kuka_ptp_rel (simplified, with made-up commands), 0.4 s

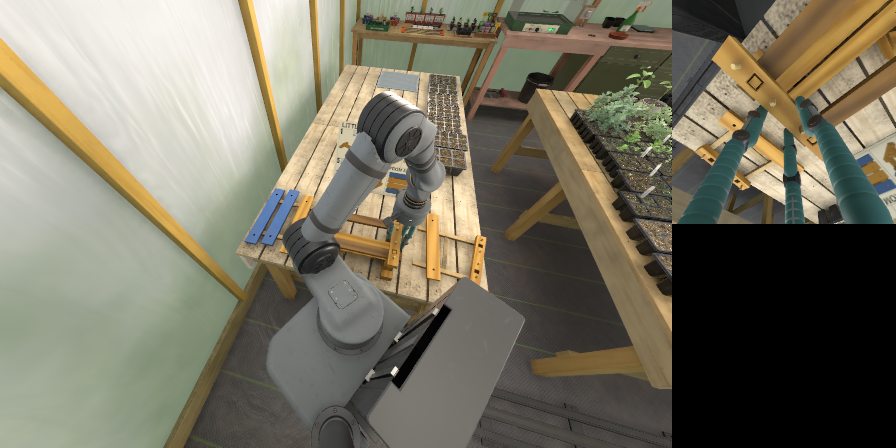R joints 12 93 30 117 -9 38 -54, 134 -351 147, 0 0 -100, 87 50 0, 50. Torso joints 788. Base. Camera -10 117 834, 41 -42 -81, -72 -70 0

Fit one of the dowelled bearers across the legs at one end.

PTP_REL {A1 0.21, A2 -0.27, A3 -0.65, A4 -0.11, A5 -0.55, A6 1.00, A7 -0.08}
GRIP(61.7)
